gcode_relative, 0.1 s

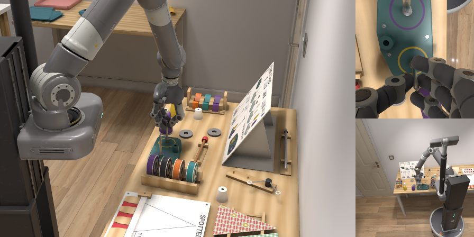R 369 352 111, -6 2 -100, -94 34 6, 2, tips 0 -13 175, 30 4 175, 0 13 179, -30 4 176. Base. Camera 417 -1145 1010, 0 86 -51, 100 1 1

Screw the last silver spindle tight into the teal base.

G91 G1 X-0.4 Y-0.5 Z0.4 A0.0 B0.0 C-12.7 S0.0
